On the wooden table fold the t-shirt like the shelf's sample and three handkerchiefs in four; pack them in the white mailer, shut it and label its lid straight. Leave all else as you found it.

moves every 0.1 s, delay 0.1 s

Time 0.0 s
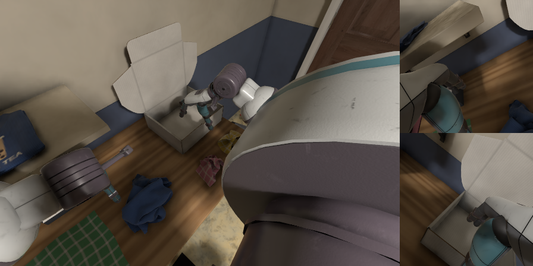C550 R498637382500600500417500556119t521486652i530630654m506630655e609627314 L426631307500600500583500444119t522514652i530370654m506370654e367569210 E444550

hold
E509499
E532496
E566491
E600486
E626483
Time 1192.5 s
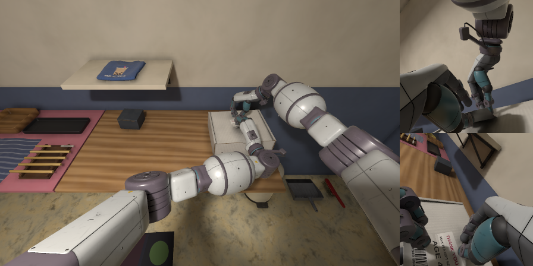C543 R552649447490599506419488557006t523544654i530570655m506570655e597587322 L554645418488551585534582455014t521459653i530424655m506425655e466617312 E500543

Rt498501500 L498501501
Rt498501500 L498501501
Rt498501500 L498501500
Rt498501500
Rt499501500 L499500500
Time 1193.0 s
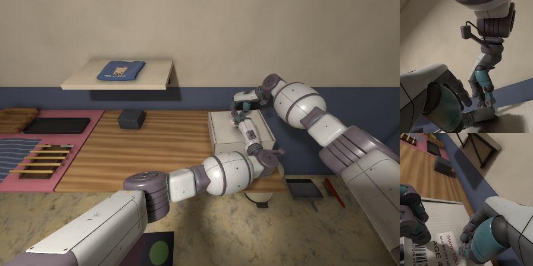C543 R552649447490599506419488557004t521545654i530570655m506570655e597587322 L553645418488551585534582455014t521459653i530424655m506425655e465617312 E500543

hold
Rt500501499
L500501500
hold
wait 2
L500500498
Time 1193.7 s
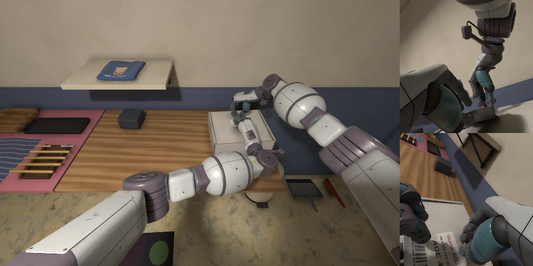C543 R552650447490599506419488557003t521547653i530570655m506570655e597587322 L552645418488551585534582455014t521459653i530424655m506425655e465617312 E500543

L501500496
L501500495
L500500495
L500501496
L500501496
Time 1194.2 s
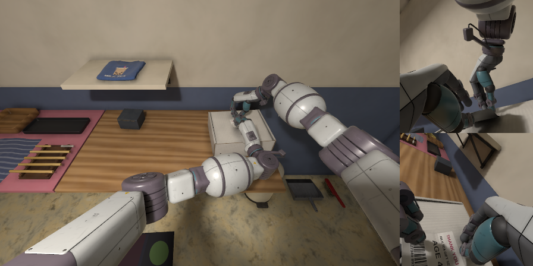C543 R552650447490599506419488557003t521547653i530570655m506570655e597587322 L553645416488551585534582455014t521459653i530424655m506425655e464618311 E500543

L501500496
L500500495
Rt501499501 L500500495
L500501496
L501500496
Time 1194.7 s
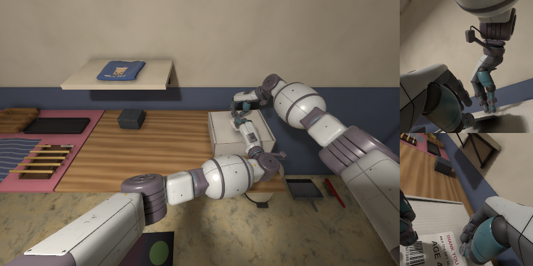C543 R552649447490599507419488557003t521546653i530570655m506570655e597587322 L553645413488551585534582455014t521459653i530424655m506425655e463619311 E500543

L501500496
hold
hold
hold
R500500500t500497500i500502500m500502500 L500500497500501501500
Rt500493500i500505500m500506500 L500500492500503502500
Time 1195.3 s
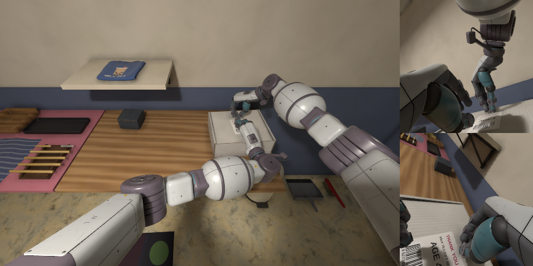C543 R552649447490599506419488557004t522546653i530570655m506570655e597587322 L553645412489551585533583455014t521459653i530424655m506425655e463619310 E500543

R500498500t500488500i500508500m500509500 L500500487500505503500
R500497499t500484499i500511500m500511500 L500500484500507503500e480500502
R500496499500500499500t500485499i500511500m500511500 L500499482500507504500e478499503
R500497499t500493500i500509500m500508500 L500499482500507504500e479499502
R499498499i500505500 L501500482499507504500
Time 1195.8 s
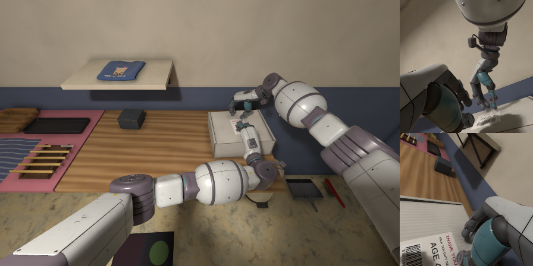C543 R552648447491599507419489557034t521529653i530583655m506583654e598587322 L553645404494551586524584452014t521459653i530424655m506425655e455620311 E500543

R500497499499500500500t500501501 L500500482500507504500
R500497498 L500501482500507505500
R500498497500500499500t500501500 L501503483500508505500
R501499494499500498500 L500506487500508505500
R501499492499500498500 L500511490499509505500e483496503
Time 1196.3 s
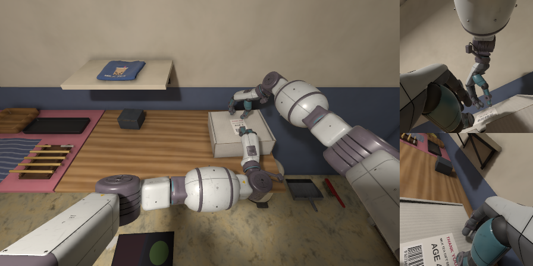C543 R552647445492600505418491557036t521529653i530586655m506586654e600587321 L554646395502551586509586449014t521459653i530424655m506425655e443620311 E500543

R502499490498500498500 L500515492499510505500e483495503
R502501488498499498500 L501516493500510505500e485496502
R501501488499499498500 L500517495500507504500e490499500
R502503487499500498500 L500517498499504503500e496501499
R502504487498500498500 L501518500499502501500e500503497
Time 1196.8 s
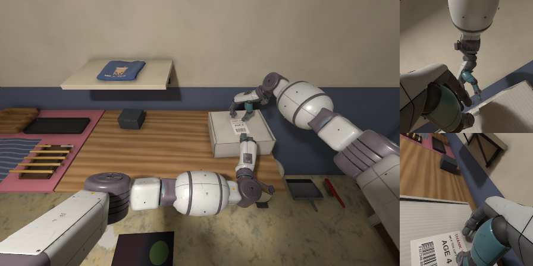C543 R553647439496600503418495557036t522530653i530586655m506586654e607587317 L554654391509552585495585448014t521459653i530424655m506425655e437619311 E500543

R502505487 L500518502500501500500e503504497
R501505489499500499500 L500515502
R500504492 L500511501
L500505501
R501501499
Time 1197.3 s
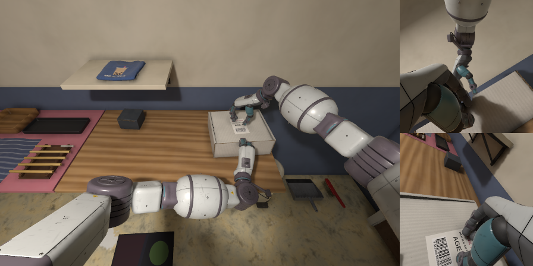C543 R554649434498600502418497557036t522530653i530586655m506586654e611589315 L554661392510552585494585448014t521459653i530424655m506425654e439621310 E500543

Lm500499500
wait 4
Lm499498500
R500501500 Lm499498501
R500502500
R500503500
R500503500
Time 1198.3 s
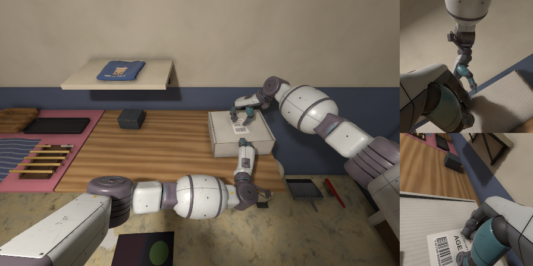C543 R554650434498600502418497557036t522530653i530586655m506586654e611589314 L554661392510552585494585448014t521459653i530424655m505424654e439621310 E500543

R500503500499500500500
R500503500
R500503500
R500504500 Lm501499500
R500505500
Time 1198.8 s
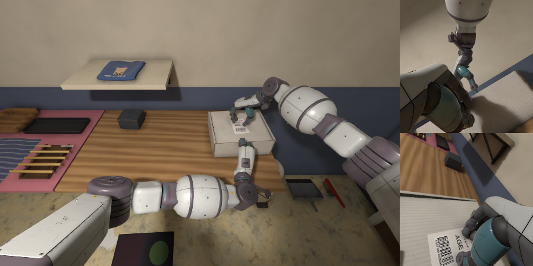C543 R554650435498600501418498557036t521530653i530586655m506586654e610589315 L554661392510552585494585448014t521459653i530424655m505424655e439621310 E500543

R500500500
Lm500501500
hold
Rm500501501
hold
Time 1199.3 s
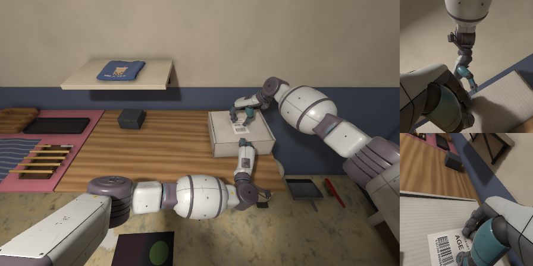C543 R554650434498600501418498557036t521530653i530586655m506586654e610589315 L554661392510552585494585448014t521459653i530424655m506425654e439621310 E500543

hold
R500502500
R500503500500500499500
R500504500m500502500
R500505500
hold
R501506500
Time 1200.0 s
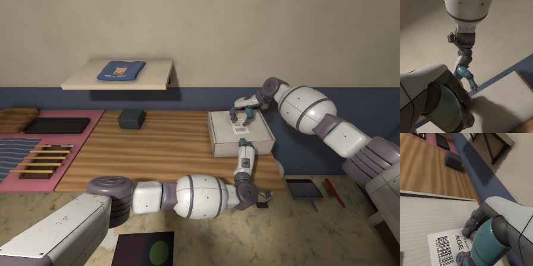C543 R554650435498600501418498557036t521530653i530586655m506586654e610589315 L554661392510552585494585448014t521459653i530424655m506425655e439621310 E500543

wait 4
Rm500501501
R501506499
R501506498
R501506496
R501506494
R501506493
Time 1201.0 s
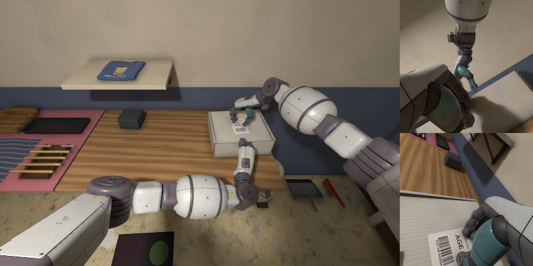C543 R554650434498600502418498557036t521530653i530586655m506587654e611590314 L554661392510552585494585448014t521459653i530424655m506425655e439621310 E500543

R501506493i501500500
R501506493m501500501
R502506493
R502506493i500499500
R502507493
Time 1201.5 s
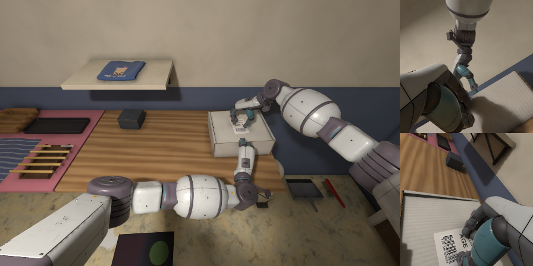C543 R554651431499600502418498557036t521530653i530587655m506587655e615591312 L554661392510552585494585448014t521459653i530424655m506425655e439621310 E500543

R501506492
R501506492
R502506493m500500501
R502507493
R502507493
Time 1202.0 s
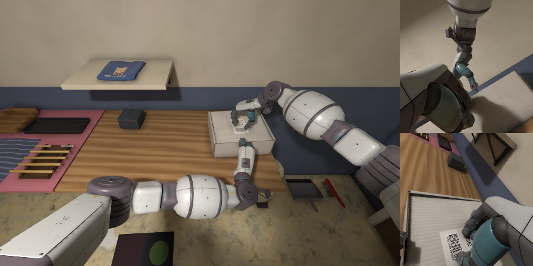C543 R555651428499600502418497557036t521530653i530586655m506587655e618591309 L554661392510552585494585448014t521459653i530424655m506425655e439621310 E500543

R501507493t501499501
R501507493m500499500
R501507492
R502507492t501498500
R502506493t502497500
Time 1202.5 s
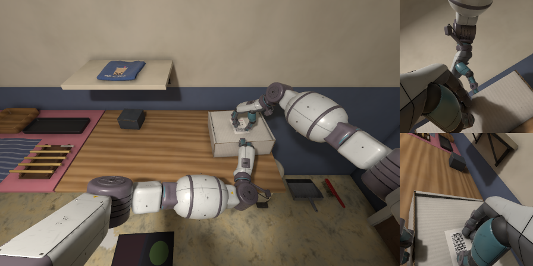C543 R555651425499600502418498557034t520532653i530586655m506586655e620592307 L554661392510552585494585448014t521459653i530424655m506425655e439621310 E500543

R502506493t502496500
R502506493
R501506493
R501506493t500501500
R501507493t499502500i499500500m499500501
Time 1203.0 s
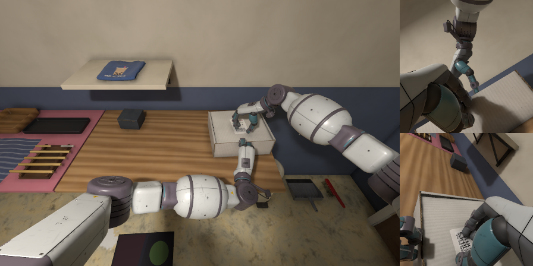C543 R556651422498600502418497557038t522528653i530586655m506586654e623592305 L554661392510552585494585448014t521459653i530424655m506425655e439621310 E500543

R502507492
R502507492
R502507492
R501506493i501499500
R501506493m501500501
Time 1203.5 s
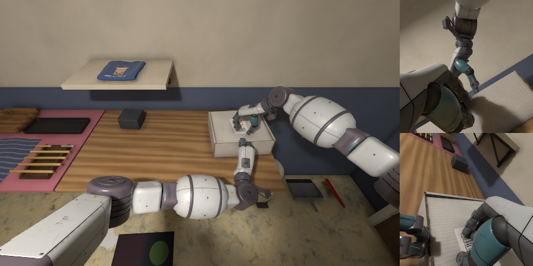C543 R556651419498600502418497557036t521530653i529587655m505586655e625593302 L554661392510552585494585448014t521459653i530424655m506425655e439621310 E500543

R502507493
R502506493m501500500
R501506493m501500500
R501506494
R501506495
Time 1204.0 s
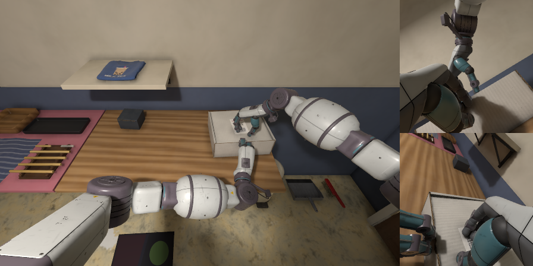C543 R557651416498600502418497557036t521530653i530586655m506586654e628593300 L554661392510552585494585448014t521459653i530424655m506425655e439621310 E500543

hold
hold
R500507499
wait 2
R500504500
R500501502498499499500
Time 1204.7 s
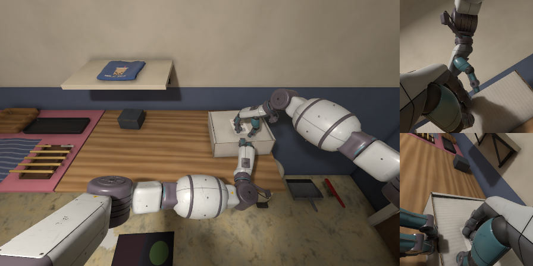C543 R557651415498600502418497557036t521530653i530586655m506586654e628593300 L554661392510552585494585448014t521459653i530424655m506425655e439621310 E500543

R499499508m500501501
R498498514
R497498517
R497499518
R497499518m500500499
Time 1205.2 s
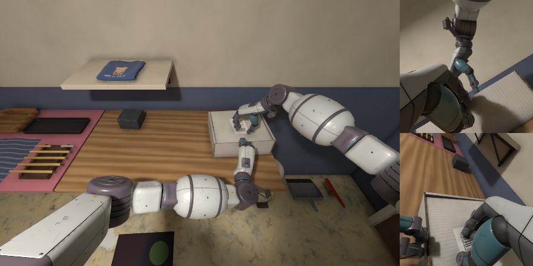C543 R556650421499600500417499556036t521530653i530586655m506587655e622592305 L554660392510552585494585448014t521459653i530424655m506425654e439620310 E500543

R497500518
R497502518
R497504517
R498505513
R498505509
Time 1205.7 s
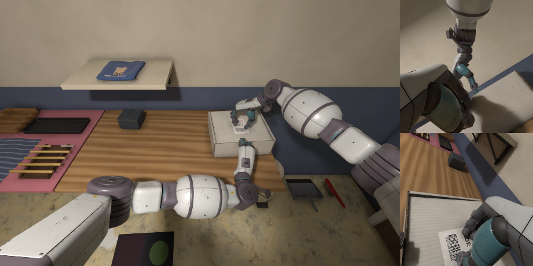C543 R554651430499600500417499556035t521530653i530585654m506586654e613591312 L554661392510552585494585448014t521459653i530424655m506425654e439620310 E500543

R500505505i500501500
Ri500502500m499501501
hold
Ri499503501
hold
R501506500m500502502
R501507500501500500500
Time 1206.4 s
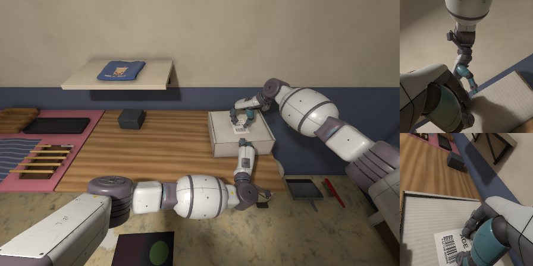C543 R554651432499600500417499556035t522529653i530585655m505585654e612591313 L554661392510552585494585448014t521459653i530424655m506425655e439621310 E500543

Ri500503500
Rt499501499m500503501
R501506501i500503500
hold
Rt499500500
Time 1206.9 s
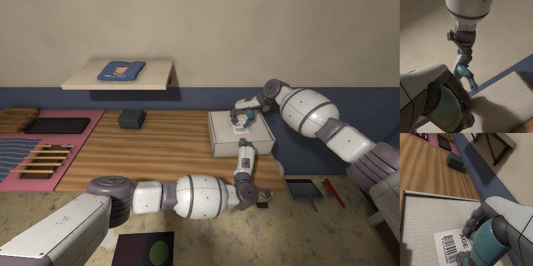C543 R554651432498600502417498556035t521530653i530587654m506585654e612592313 L554661392510552585494585448014t521459653i530424655m506425655e439621310 E500543

Ri500501501m500504502
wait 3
Ri500501500m500504501
R500506501t501500500
R500506502
R500506504m500504501
R500506505i500501500
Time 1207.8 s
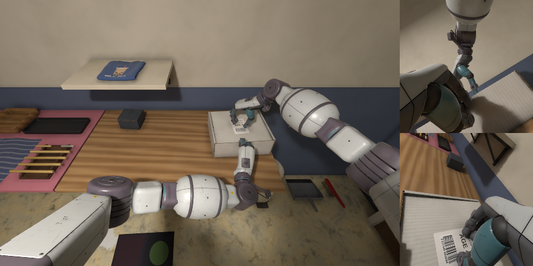C543 R554651432498600502417497556036t521529653i530586655m506586654e612592313 L554661392510552585494585448014t521459653i530424655m506425655e439621311 E500543

R499506506
R499506507
R499506508t499501501m499504502
R500506507
R500506507
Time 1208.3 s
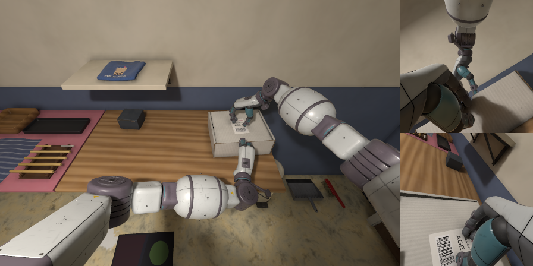C543 R554650435498600501417498556037t523529653i530586655m506586654e608591316 L554661392510552585494585448014t521459653i530424655m506425655e439621311 E500543

R500506507t498502500i499500500
R500506507t497502499i500499500
R500506507
R500506507t497502499
R500506507
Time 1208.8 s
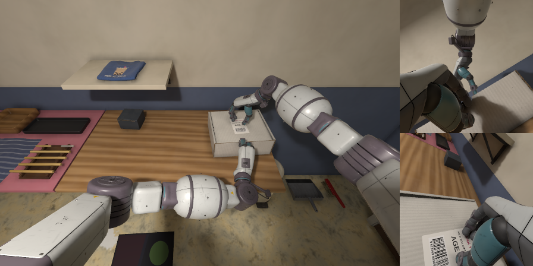C543 R553650438498600501417498556036t521530653i530586655m506586654e605590318 L554661392510552585494585448014t521459653i530424655m506425655e439621310 E500543

R500506507
R499506507m500505502
R499506507m500504501
R499506506
R500506506
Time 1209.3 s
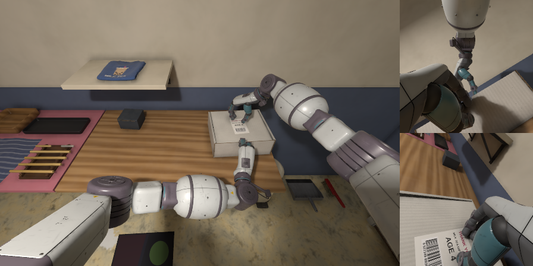C543 R553650441498600501417498556036t521530653i530585654m506587655e601588320 L554661392510552585494585448014t521459653i530424655m506425655e439621310 E500543

R500506507i499501500m500503501
R500506507i499502500
R499506507t499501500
R499506507
R500506507i501500500m500502501
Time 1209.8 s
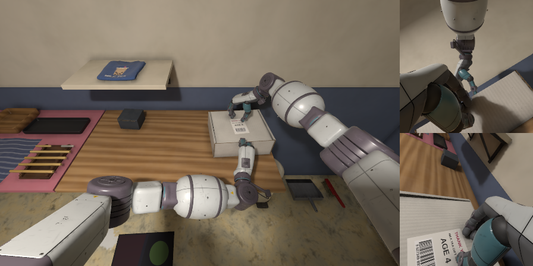C543 R552650444499600501417498556037t521529653i529587654m506587654e596587323 L554661392510552585494585448014t521459653i530424655m506425655e439621311 E500543

R500506507
R500506506
R500506504i500499500
R500506503
hold
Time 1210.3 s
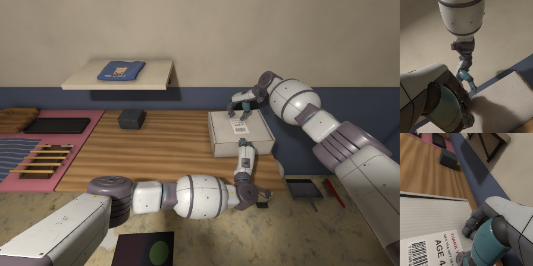C543 R552650446499600501417498556037t521529653i530587654m506586654e593585325 L554661392510552585494585448014t521459653i530424655m506425655e439621311 E500543

Rt499502499
Rt499503499m499503501
hold
Rm499503502
hold
R501505501t500499500i500503500m500505501
R503498500t500494500i500507500m500510501
R506490499500501500500t500489500i500510500m500516501
